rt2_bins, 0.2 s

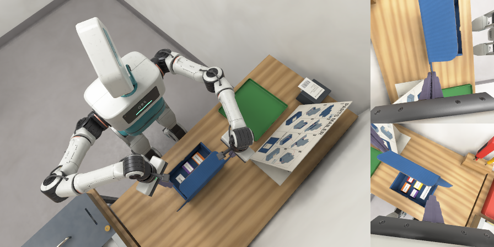R 484 -161 263, 28 11 -95, 31 -95 -2, 0. L 582 123 201, -3 0 -100, -100 4 3, 2. Base. Camera 655 -131 1212, -30 20 -93, 72 69 -8

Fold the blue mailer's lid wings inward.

0 130 95 130 131 122 187 175 128 128 128 128 128 128 255 128 128 128
